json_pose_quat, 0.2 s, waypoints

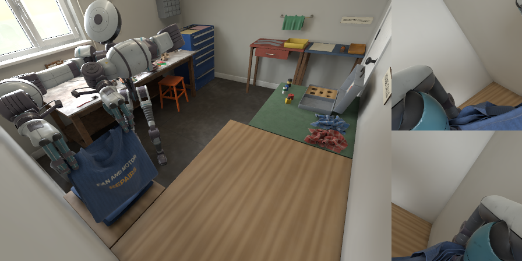R 1086 -74 385, 37 23 -90, 77 47 43, 2, tips 21 45 155, 29 68 156, 6 66 155. L 936 91 379, 36 22 -91, -77 -47 -42, 0, tips 20 -42 155, 30 -64 155, 6 -58 153. Base. Camera 1555 243 797, -76 15 -63, 25 96 -8
{"right": {"position": [1.086, -0.074, 0.385], "rotation": [0.108, 0.476, 0.851, 0.195], "gripper": 0.002, "thumb": [0.021, 0.045, 0.155], "index": [0.029, 0.068, 0.156], "middle": [0.006, 0.066, 0.155]}, "left": {"position": [0.936, 0.091, 0.379], "rotation": [0.189, -0.852, 0.477, -0.108], "gripper": 0.000, "thumb": [0.020, -0.042, 0.155], "index": [0.030, -0.064, 0.155], "middle": [0.006, -0.058, 0.153]}, "base": [0.000, 0.000, 0.000]}

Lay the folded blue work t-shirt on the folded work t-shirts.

{"right": {"position": [1.097, -0.064, 0.373], "rotation": [0.115, 0.478, 0.846, 0.208], "gripper": 0.000, "thumb": [0.023, 0.070, 0.147], "index": [0.029, 0.053, 0.150], "middle": [0.007, 0.059, 0.152]}, "left": {"position": [0.946, 0.101, 0.367], "rotation": [0.202, -0.846, 0.479, -0.115], "thumb": [0.023, -0.068, 0.147], "index": [0.029, -0.050, 0.150], "middle": [0.006, -0.055, 0.152]}}
